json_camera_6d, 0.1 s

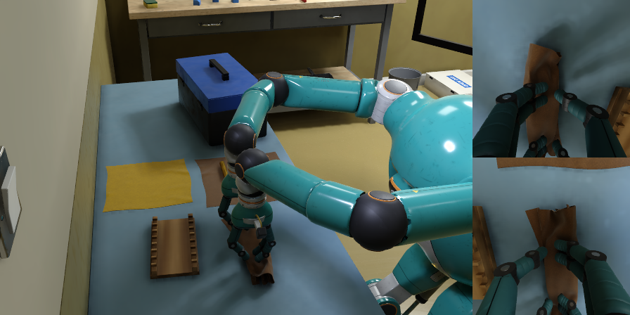R 10 161 1212, 1 86 51, 98 -10 16, 10, tips 0 -15 146, 12 13 146, -12 13 146. L 35 219 1113, 1 86 51, -98 10 -16, 9, tips 0 14 145, 12 -13 146, -12 -13 146. Base. Camera 788, 0 -86 -51
{"right": {"position": [0.010, 0.161, 1.212], "rotation": [-0.192, -0.501, 0.844, 0.981, -0.104, 0.161], "gripper": 0.010, "thumb": [0.000, -0.015, 0.146], "index": [0.012, 0.013, 0.146], "middle": [-0.012, 0.013, 0.146]}, "left": {"position": [0.035, 0.219, 1.113], "rotation": [0.190, 0.497, -0.847, -0.982, 0.101, -0.161], "gripper": 0.009, "thumb": [0.000, 0.014, 0.145], "index": [0.012, -0.013, 0.146], "middle": [-0.012, -0.013, 0.146]}, "base": [0.000, 0.000, 0.000]}

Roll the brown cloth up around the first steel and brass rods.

{"right": {"position": [0.015, 0.163, 1.214], "rotation": [-0.192, -0.501, 0.844, 0.981, -0.104, 0.161], "gripper": 0.010, "thumb": [0.000, -0.014, 0.145], "index": [0.012, 0.013, 0.146], "middle": [-0.012, 0.013, 0.146]}, "left": {"position": [0.039, 0.220, 1.114], "rotation": [0.190, 0.496, -0.847, -0.982, 0.100, -0.161], "gripper": 0.010, "thumb": [0.000, 0.014, 0.145], "index": [0.012, -0.013, 0.146], "middle": [-0.012, -0.013, 0.147]}, "base": [0.000, 0.000, 0.000]}
